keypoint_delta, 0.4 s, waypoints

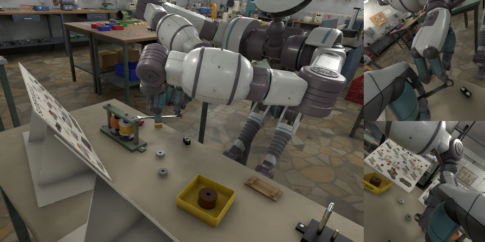R 1 390 793, -21 94 -27, -57 -34 -75, 0, tips 30 54 100, 28 49 149, 8 55 93. L -63 407 763, 5 100 -3, 27 -5 -96, 0, tips 24 -44 133, 27 -72 135, 9 -56 79. Base. Camera 514, 3 47 88, 100 -7 0

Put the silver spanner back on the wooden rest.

R507500486499500501498500502t499500499i499504501m500500501 L501500495499500501501500501t501492496i501507496m500500500 B500500500
